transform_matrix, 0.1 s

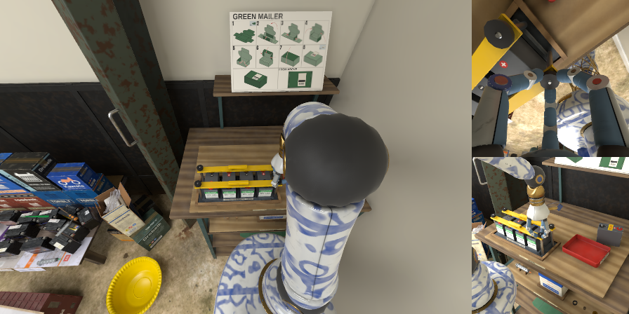R 395 -37 988, -1 0 -100, -95 -33 1, 21, tips 0 -19 146, 15 9 145, -16 9 146. Base. Camera 19 148 1549, 67 -2 -74, -4 -100 0
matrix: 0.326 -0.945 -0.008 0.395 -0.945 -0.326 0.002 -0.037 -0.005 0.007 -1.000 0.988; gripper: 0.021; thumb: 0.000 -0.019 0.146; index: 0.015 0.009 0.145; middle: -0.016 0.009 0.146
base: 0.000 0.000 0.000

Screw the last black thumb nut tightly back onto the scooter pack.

matrix: -0.156 -0.988 -0.009 0.396 -0.988 0.156 -0.003 -0.037 0.004 0.008 -1.000 0.989; gripper: 0.006; thumb: 0.000 -0.007 0.140; index: 0.003 0.001 0.138; middle: -0.002 -0.002 0.137
